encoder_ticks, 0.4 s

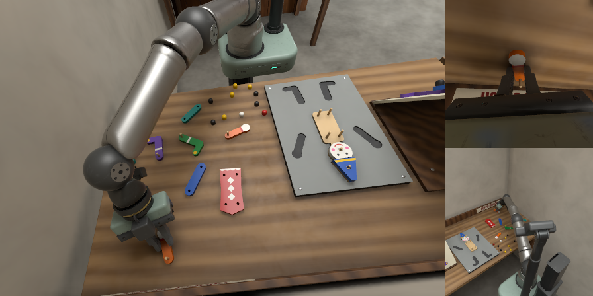R joints 27 67 0 34 22 60 -51, 786 -302 21, 45 13 -88, -28 96 0, 19. Torso joints 382. Camera 853 -127 517, -51 -3 -86, 10 99 -9
2357,2810,2047,2430,2300,2734,1465,19,382

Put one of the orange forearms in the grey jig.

2337,2744,2050,2490,2266,2773,1389,0,382
